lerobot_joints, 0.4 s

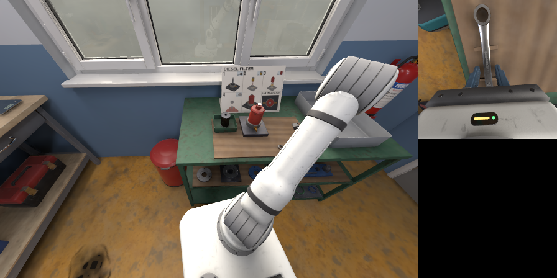R joints 59 34 101 0 45 -137, 341 -467 34, 0 0 -100, 98 -21 0, 34. Torso joints 432. Camera -1 132 640, 63 -16 -76, -24 -97 0
{"j1.pos": 59.0, "j2.pos": 34.2, "j3.pos": 100.7, "j4.pos": 0.0, "j5.pos": 45.1, "j6.pos": -136.7, "grip.pos": 31, "t1.pos": 431.6}

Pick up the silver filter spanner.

{"j1.pos": 58.9, "j2.pos": 34.8, "j3.pos": 101.0, "j4.pos": -0.2, "j5.pos": 44.2, "j6.pos": -136.7, "grip.pos": 31, "t1.pos": 431.6}
